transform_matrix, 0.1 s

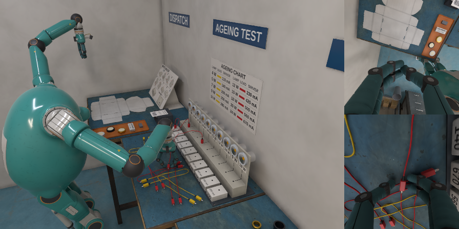R 464 -327 17, -2 -5 -100, 89 -45 1, 24, tips 0 -22 145, 12 20 146, -12 20 146. L 330 511 467, 0 0 -100, 0 -100 0, 0, tips 0 6 145, 12 -3 146, -12 -3 146. Base. Camera -40 -1202 824, 47 76 -45, 84 -54 -3
right matrix: 0.448 0.894 -0.016 0.464 0.893 -0.448 -0.049 -0.327 -0.051 0.007 -0.999 0.017; gripper: 0.024; thumb: 0.000 -0.022 0.145; index: 0.012 0.020 0.146; middle: -0.012 0.020 0.146
left matrix: 1.000 0.001 0.002 0.330 0.001 -1.000 0.000 0.511 0.002 0.000 -1.000 0.467; gripper: 0.000; thumb: 0.000 0.006 0.145; index: 0.012 -0.003 0.146; middle: -0.012 -0.003 0.146
base: 0.000 0.000 0.000

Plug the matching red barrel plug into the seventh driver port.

right matrix: 0.446 0.895 -0.019 0.463 0.894 -0.446 -0.047 -0.327 -0.051 0.004 -0.999 0.014; gripper: 0.020; thumb: 0.000 -0.018 0.144; index: 0.012 0.017 0.146; middle: -0.012 0.018 0.145
left matrix: 1.000 0.001 0.001 0.330 0.001 -1.000 0.000 0.511 0.001 0.000 -1.000 0.467; thumb: 0.000 0.004 0.144; index: 0.012 -0.002 0.146; middle: -0.012 -0.002 0.146
